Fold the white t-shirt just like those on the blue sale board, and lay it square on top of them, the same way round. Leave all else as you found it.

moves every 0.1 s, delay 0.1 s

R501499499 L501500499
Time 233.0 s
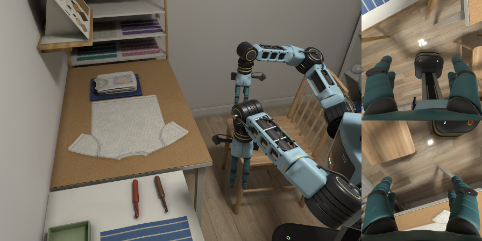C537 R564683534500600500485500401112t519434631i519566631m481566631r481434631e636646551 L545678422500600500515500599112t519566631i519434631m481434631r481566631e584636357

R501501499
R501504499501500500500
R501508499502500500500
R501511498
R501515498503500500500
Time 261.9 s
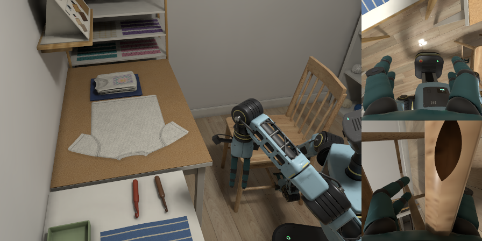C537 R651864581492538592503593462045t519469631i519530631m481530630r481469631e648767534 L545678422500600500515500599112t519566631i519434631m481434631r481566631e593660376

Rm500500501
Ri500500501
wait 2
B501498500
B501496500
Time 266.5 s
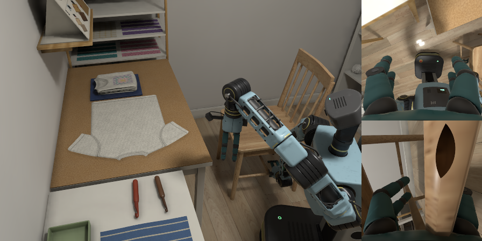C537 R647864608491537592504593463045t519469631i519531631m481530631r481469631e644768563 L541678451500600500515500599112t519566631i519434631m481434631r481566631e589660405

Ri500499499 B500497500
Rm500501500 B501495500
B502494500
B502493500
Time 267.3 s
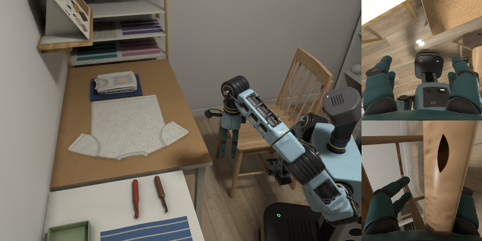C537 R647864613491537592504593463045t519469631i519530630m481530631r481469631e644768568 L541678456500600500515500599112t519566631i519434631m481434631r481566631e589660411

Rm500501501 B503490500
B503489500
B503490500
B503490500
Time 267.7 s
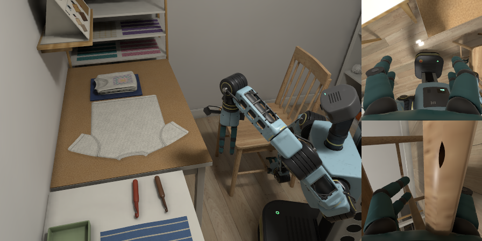C537 R646864616491537592504593463046t519469631i519531631m481531631r481469631e643768572 L540678460500600500515500599112t519566631i519434631m481434631r481566631e588660414

B502491500
B502492500
B502493500
Ri500499500m500500499 B502494500
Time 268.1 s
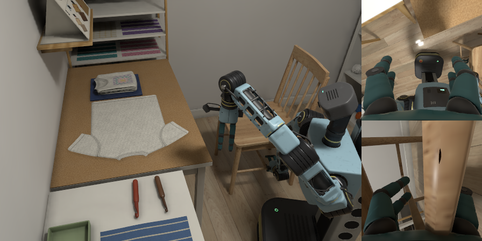C537 R646864621491537592504593463046t519469631i519531631m481531632r481469631e643768576 L540678464500600500515500599112t519566631i519434631m481434631r481566631e588660418

B501495500
B501497500
hold
B501499500
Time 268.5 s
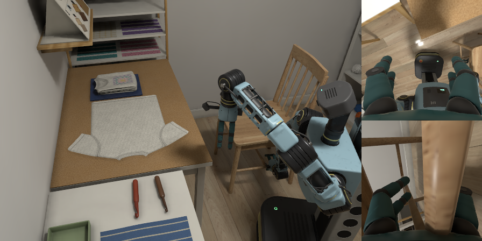C537 R645864623491537592504593463045t519469631i519531631m481531631r481469631e643768578 L539678466500600500515500599112t519566631i519434631m481434631r481566631e588660420

Ri500500499 B501497500
B501495500
B502493500
B502491500
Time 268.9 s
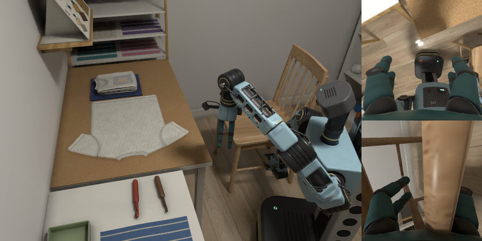C537 R645864624491537592504593463045t519469631i519530631m481531631r481469631e642768579 L539678467500600500515500599112t519566631i519434631m481434631r481566631e587660421

B502491500
B502493500
B502496500
Ri500500501m500500501
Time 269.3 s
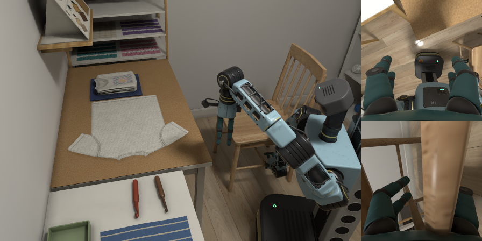C537 R645864627491538592504593463045t519469631i519530631m481531631r481469631e642768583 L539678471500600500515500599112t519566631i519434631m481434631r481566631e587660425

hold
hold
R500499500500500500500
B500499500
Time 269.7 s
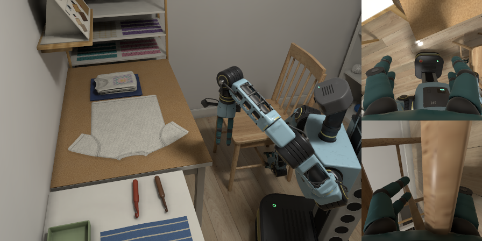C537 R645864628490537592504593463045t519469631i519531631m481531632r481469631e642768583 L539678471500600500515500599112t519566631i519434631m481434631r481566631e587660425

Rm500499500 B501498500
B502496500
B502495500
Rm500499499 B503494500
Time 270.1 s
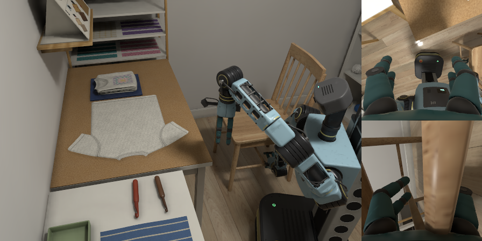C537 R645864628490537592504593463045t519469631i519531631m481531632r481469631e642768584 L538678472500600500515500599112t519566631i519434631m481434631r481566631e587660426

B503493500
B504491500
R500500500500500500500i500500499 B500501500
hold
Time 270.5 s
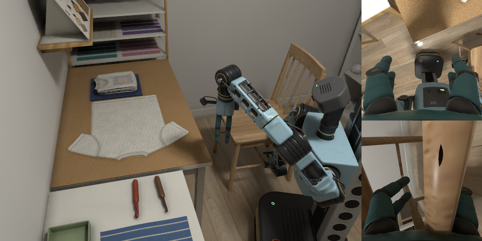C537 R644864629489537592504593463045t519469631i519531631m481530631r481469631e641768586 L538678475500600500515500599112t519566631i519434631m481434631r481566631e586660429

hold
hold
hold
hold
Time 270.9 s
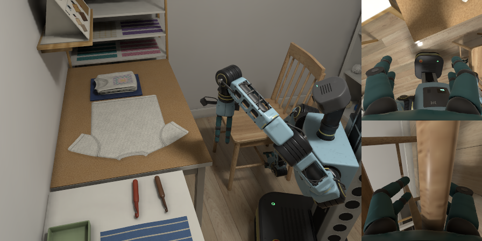C537 R644864628489537592504593463045t519469631i519530631m481530631r481469631e641768585 L538678474500600500515500599112t519566631i519434631m481434631r481566631e586660428

hold
hold
hold
hold
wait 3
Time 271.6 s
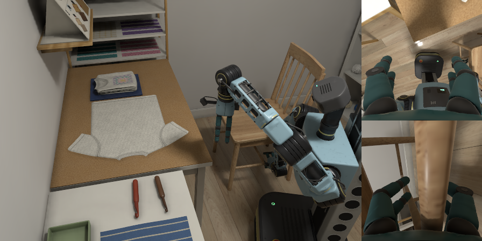C537 R644864628489538592504593463045t519469631i519530631m481530631r481469631e641768585 L538678474500600500515500599112t519566631i519434631m481434631r481566631e586660428

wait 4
B501498500
B502496500
Ri500500501 B502495500
B502494500
Rm500501501 B503493500
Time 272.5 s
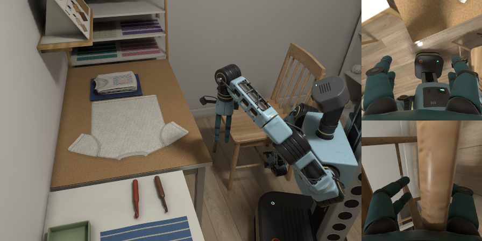C537 R644864629489538592504593462045t519469631i519531631m481530631r481469631e641768587 L537678476500600500515500599112t519566631i519434631m481434631r481566631e586660430

B504492500
B504491500
B504490500
B504490500
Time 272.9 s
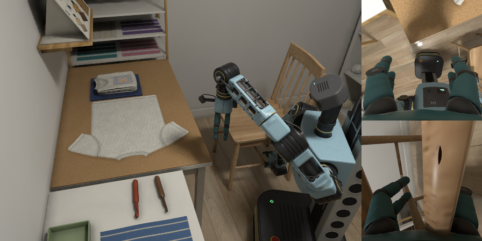C537 R644864630488538592505592462045t519469631i519530631m481531632r481469631e640769590 L536678478500600500515500599112t519566631i519434631m481434631r481566631e585660433

B504490500
Ri500500499m500500499 B505490500
B505491500
B504491501
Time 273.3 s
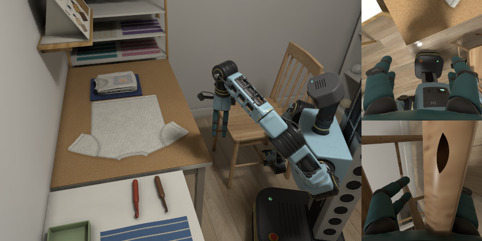C537 R643864634487538592505592462045t519469631i519530631m481531632r481469631e639769594 L535678483500600500515500599112t519566631i519434631m481434631r481566631e584660437

B503492501
Ri500501500m500501500 B503493500
B502495500
B502496500
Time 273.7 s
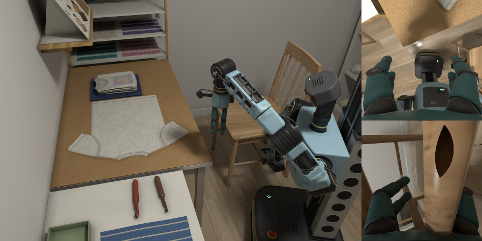C537 R642864638487538591505592462045t519469631i519530631m481530631r481469631e638769598 L535678486500600500515500599112t519566631i519434631m481434631r481566631e583660441

hold
B501499500
B500499500
Ri500500501 B500498500
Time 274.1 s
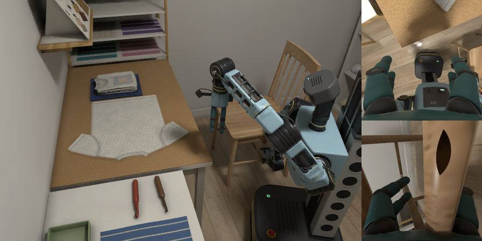C537 R641864639487538591505592462045t519469631i519531631m481530631r481469631e638768599 L534678488500600500515500599112t519566631i519434631m481434631r481566631e582660442

B501497500
B502495500
B503494500
Rm500501501 B503493500
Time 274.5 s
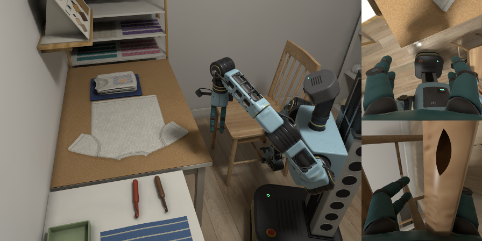C537 R641864640487538592505592462045t519469631i519531631m481530631r481469631e638769600 L534678489500600500515500599112t519566631i519434631m481434631r481566631e582660443

B504492500
B504491500
Rm500501500 B504491500
B504490500
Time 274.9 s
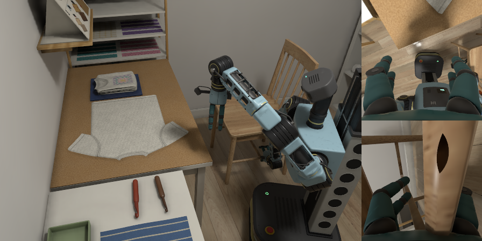C537 R640864644487538592505592462045t519469631i519531632m481531632r481469631e637769604 L533678492500600500515500599112t519566631i519434631m481434631r481566631e581660447

B504490500
Ri500500499 B504490500
Rm500500499 B504491500
B504492500
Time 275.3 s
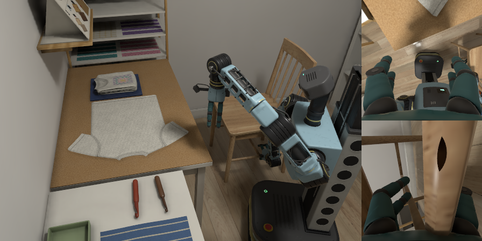C537 R639864648487538592505592462045t519469631i519531631m481532632r481469631e636768608 L532678497500600500515500599112t519566631i519434631m481434631r481566631e580660451

Rm500499499 B503493500
B503493500
B503494500
B502495500
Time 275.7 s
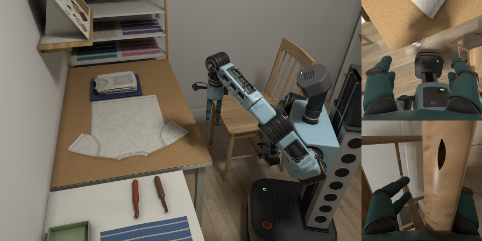C537 R638864652487538592505592462045t519469631i519531631m481530631r481469631e635769611 L531678500500600500515500599112t519566631i519434631m481434631r481566631e579660454

Rm500500501
Ri500500501 B500499500
Rm500501501 B501499500
B501498500
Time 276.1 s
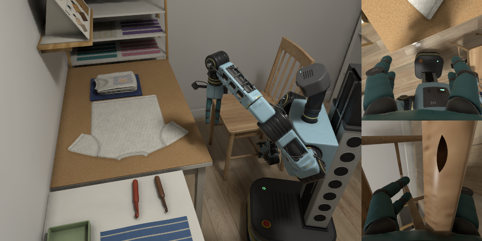C537 R638864653487538591505592462045t519469631i519531631m481530631r481469631e634768613 L531678501500600500515500599112t519566631i519434631m481434631r481566631e579660456

B501497500
B502495500
B503494500
Ri500499500 B503493500
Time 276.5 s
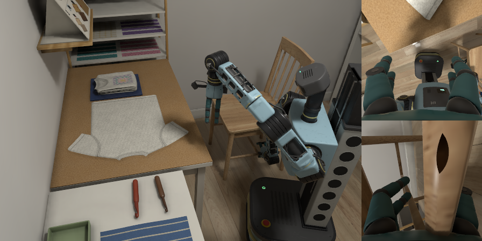C537 R637864654487538592505592462045t519469631i519531632m481531632r481469631e634769614 L530678503500600500515500599112t519566631i519434631m481434631r481566631e579660457

B503492500
Rm500500499 B504491500
Ri500500499 B504491500
B504491500
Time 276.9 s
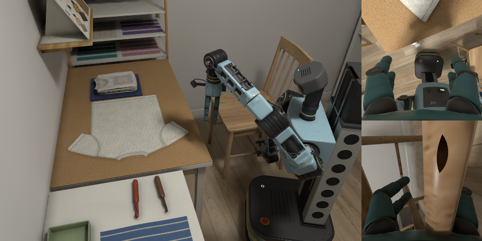C537 R637864657487538592505592462045t519469631i519530632m481531631r481469631e633769617 L529678506500600500515500599112t519566631i519434631m481434631r481566631e578660460

B504490500
Rm500501500 B505490500
B504491500
B504492500
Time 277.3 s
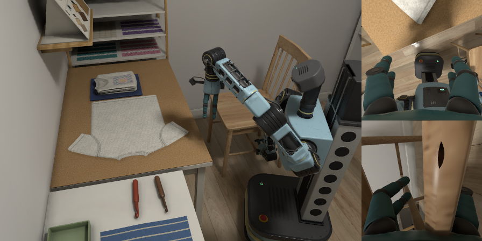C537 R635864662487538592505593463045t519469631i519530631m481530631r481469631e632769622 L528678511500600500515500599112t519566631i519434631m481434631r481566631e576660465

B503492500
B503493500
B502494500
Ri500500501 B502496500
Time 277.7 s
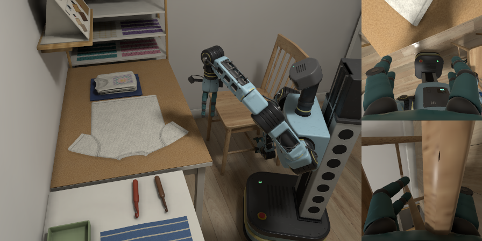C537 R634864666487538592505592462045t519469631i519530631m481530631r481469631e631768625 L527678514500600500515500599112t519566631i519434631m481434631r481566631e576660468

B501497500
hold
Rm500501501
B501498500
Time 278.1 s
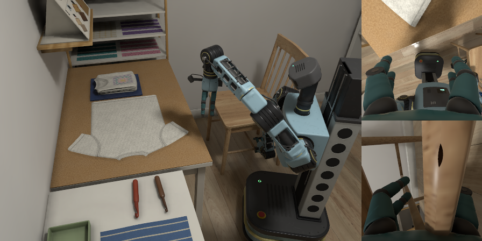C537 R634864667487538592505592462045t519469631i519531631m481530631r481469631e631769627 L527678515500600500515500599112t519566631i519434631m481434631r481566631e575660470

B502497500
B502495500
B503494500
B503493500
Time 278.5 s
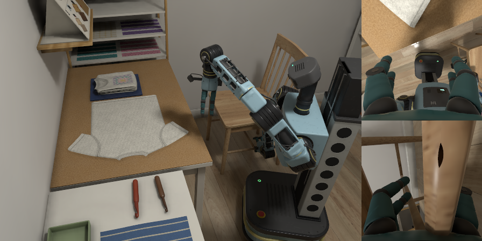C537 R634864668487538591505592462045t519469631i519530632m481531632r481469631e631769628 L526678517500600500515500599112t519566631i519434631m481434631r481566631e575660471

Ri500500499 B504492500
Rm500500499 B504491500
B504491500
B504491500
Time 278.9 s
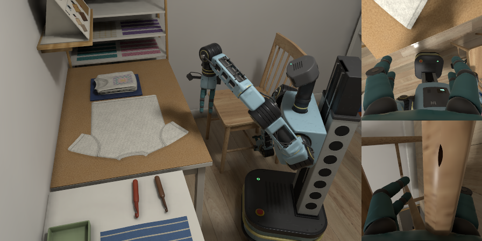C537 R633864671487538591505592462045t519469631i519530631m481531632r481469631e630769631 L526678520500600500515500599112t519566631i519434631m481434631r481566631e574660474

Ri500501500 B504490501
B504490501
B504491500
B504492500
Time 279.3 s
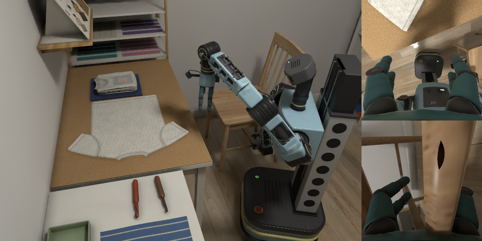C537 R632864675487538591505592462045t519469631i519531631m481531631r481469631e628769636 L525678524500600500515500599112t519566631i519434631m481434631r481566631e573660479

B503492500
B503493500
B503494500
Ri500500501 B502496500
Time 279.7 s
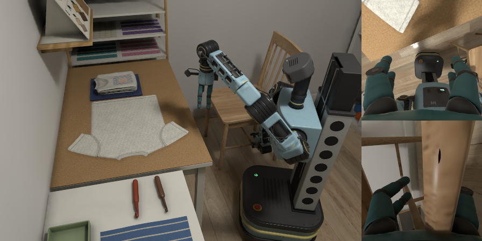C537 R631864679487538591505592462045t519469631i519531631m481531631r481469631e628769639 L524678528500600500515500599112t519566631i519434631m481434631r481566631e572660482

Rm500500501 B501497500
hold
hold
B501499500
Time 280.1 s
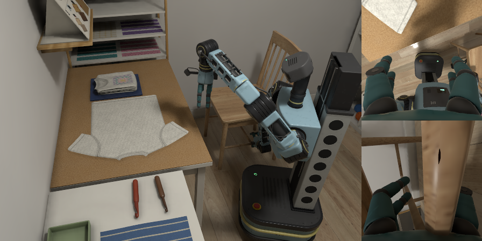C537 R630864680487538591505592462046t519469631i519531632m481531631r481469631e627769640 L523678529500600500515500599112t519566631i519434631m481434631r481566631e572660483

B501497500
B502495500
Rm500499499 B503494500
Ri500499499 B503493500
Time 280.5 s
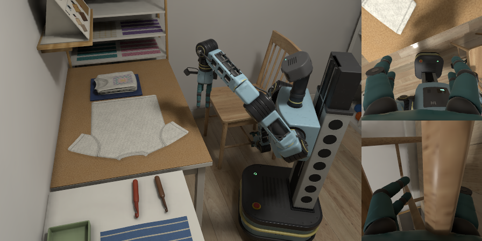C537 R630864682487538592505593462046t519469631i519531632m481531632r481469631e627769641 L523678530500600500515500599112t519566631i519434631m481434631r481566631e571660485

B503492500
B504491500
B504490500
Rm500501500 B504490500
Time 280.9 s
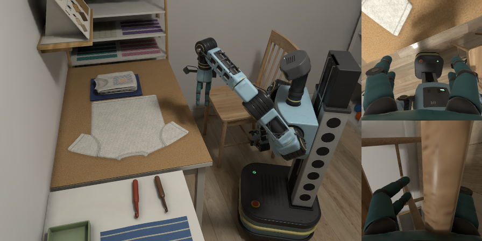C537 R629864685487538592505592462045t519469631i519530631m481530631r481469631e626769645 L522678534500600500515500599112t519566631i519434631m481434631r481566631e570660488

B504490500
B505491500
Ri500501500m500501500 B504491500
B504491500
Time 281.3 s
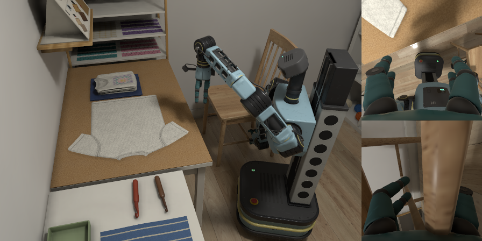C537 R628864689487538591505592462045t519469631i519530631m481530631r481469631e625769649 L521678538500600500515500599112t519566631i519434631m481434631r481566631e569660492

B503492500
B503493500
Ri500500501m500501501 B502495500
B502496500
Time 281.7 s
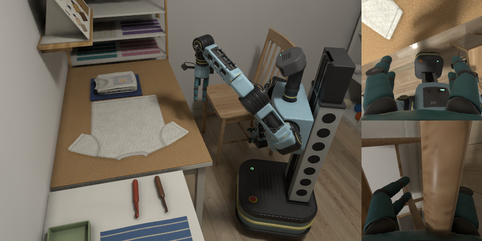C537 R627864693487538591505592462045t519469631i519531631m481530631r481469631e624769653 L520678542500600500515500599112t519566631i519434631m481434631r481566631e568660496

B501497500
hold
B501499500
B501498500
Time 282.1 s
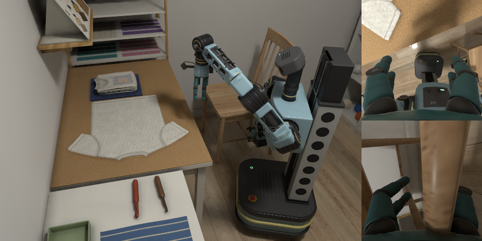C537 R627864696487538592505592462045t519469631i519531632m481531632r481469631e624768655 L520678543500600500515500599112t519566631i519434631m481434631r481566631e568660497

Rm500500499 B502496500
B502495500
Ri500500499m500500499 B503493500
B504491500
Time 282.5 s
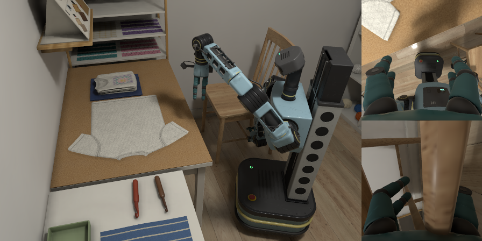C537 R626864696487538592505592462045t519469631i519531632m481531631r481469631e623769656 L519678545500600500515500599112t519566631i519434631m481434631r481566631e568660499

Rm500499500 B504491500
B504491500
B504491500
B504491500
